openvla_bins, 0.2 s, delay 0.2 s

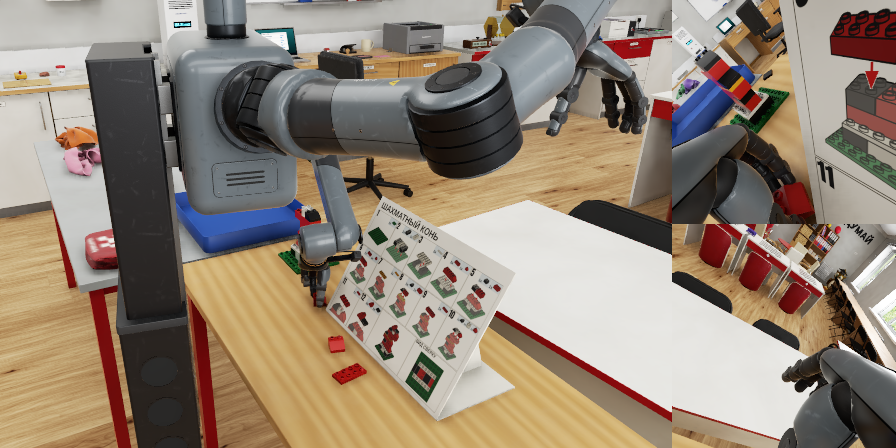R 381 -150 904, 0 91 41, 95 -12 27, 96, tips 17 -13 122, 29 106 123, 6 107 125, -18 107 121. L -41 172 1439, -2 92 40, 12 40 -91, 28, tips 17 -21 124, 25 -65 125, 6 -66 125, -13 -40 67. Base. Camera 760, 0 -91 -40

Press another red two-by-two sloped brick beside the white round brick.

128 128 128 128 128 128 255 128 128 128 128 128 128 128 128 128 128 128 128 128 108 120 128 110 120 29 128 126 127 128 130 127 128 130 127 128 128 126 128 128 128
